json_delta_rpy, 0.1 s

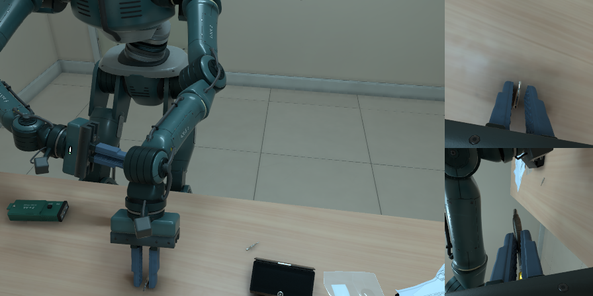R 524 171 127, 5 98 -19, 28 -19 -94, 7. L 711 261 15, 41 3 -91, 6 -100 0, 16. Camera 1139 472 631, -80 -14 -58, -17 99 0

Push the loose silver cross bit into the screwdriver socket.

{"right": {"grip": 0.00}, "left": {"position": {"x": 0.0, "y": 0.0, "z": 2.0}}}
